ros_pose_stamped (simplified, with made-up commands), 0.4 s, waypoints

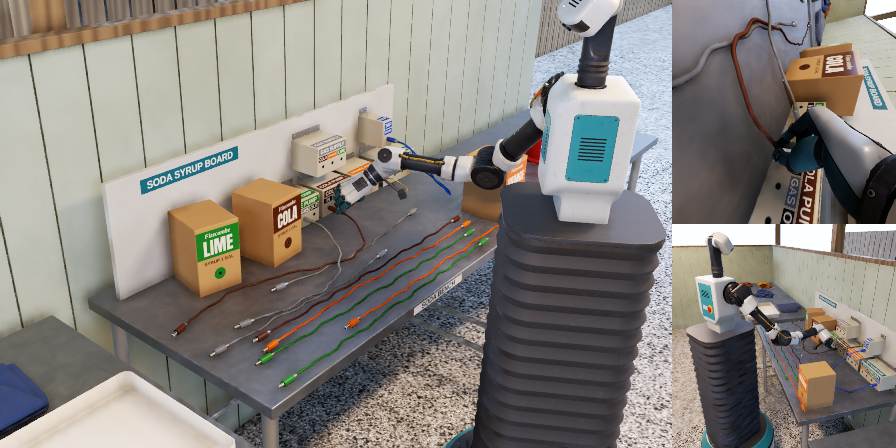R 604 -414 61, 55 -32 -77, 51 86 0, 0, tips 17 36 125, 18 54 126, 6 45 63, -10 43 56, -22 42 51. Base. Camera 307 1679 1053, 13 -89 -44, -99 -15 1
pose: {position: {x: 0.6040, y: -0.4135, z: 0.0608}, orientation: {x: 0.251, y: 0.906, z: -0.088, w: 0.329}}
gripper: {position: 0.0000}
thumb: {thumb_x: 0.0170, thumb_y: 0.0363, thumb_z: 0.1247}
index: {index_x: 0.0184, index_y: 0.0540, index_z: 0.1262}
middle: {middle_x: 0.0063, middle_y: 0.0448, middle_z: 0.0629}
ring: {ring_x: -0.0101, ring_y: 0.0430, ring_z: 0.0556}
little: {little_x: -0.0219, little_y: 0.0416, little_z: 0.0508}
base: {forward: 0.0000, left: 0.0000, turn_left: 0.000}

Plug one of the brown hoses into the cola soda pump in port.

pose: {position: {x: 0.6176, y: -0.4215, z: 0.0677}, orientation: {x: 0.250, y: 0.904, z: -0.090, w: 0.334}}
gripper: {position: 0.0005}
thumb: {thumb_x: 0.0170, thumb_y: 0.0526, thumb_z: 0.1192}
index: {index_x: 0.0191, index_y: 0.0385, index_z: 0.1205}
middle: {middle_x: 0.0063, middle_y: 0.0449, middle_z: 0.0629}
ring: {ring_x: -0.0102, ring_y: 0.0433, ring_z: 0.0554}
little: {little_x: -0.0215, little_y: 0.0416, little_z: 0.0508}
base: {forward: 0.0001, left: -0.0001, turn_left: 0.000}
